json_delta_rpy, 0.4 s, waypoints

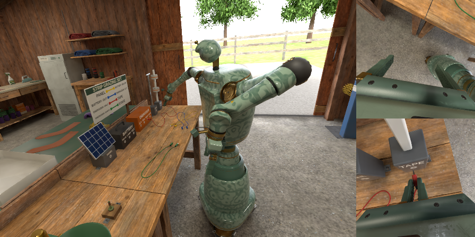R 320 -779 54, 43 -24 -87, -47 -88 1, 10. L 317 455 198, 23 -8 -97, -30 -95 1, 110. Base. Camera 532 1038 669, -17 -90 -40, -97 22 -9

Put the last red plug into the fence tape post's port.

{"right": {"position": {"x": 9.7, "y": -6.9, "z": -0.1}, "rotation": {"roll": -0.1, "pitch": 0.0, "yaw": -0.1}, "grip": 0.00}, "left": {"position": {"x": -0.1, "y": 0.2, "z": 0.0}}, "base": {"forward": 0.0, "left": 0.1, "turn_left": 0.0}}
